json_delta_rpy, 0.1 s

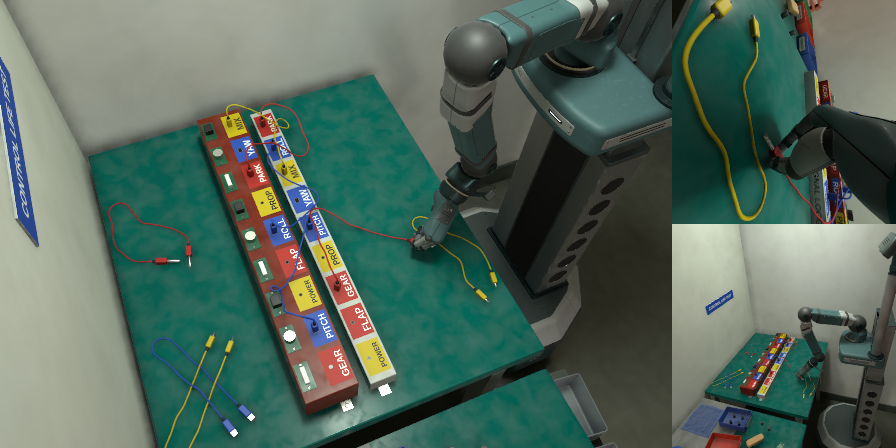R 417 98 15, 36 -31 -88, 66 75 0, 2, tips 15 35 124, 16 59 125, 6 44 72. Base. Camera 879 729 1226, -21 -51 -83, -92 38 0

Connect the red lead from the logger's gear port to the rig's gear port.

{"arm": {"position": {"x": 0.5, "y": 0.2, "z": 0.0}, "rotation": {"roll": 1.8, "pitch": 1.8, "yaw": -2.6}, "grip": 0.00, "middle": {"middle_x": 0.0, "middle_y": 0.0, "middle_z": -1.1}}}
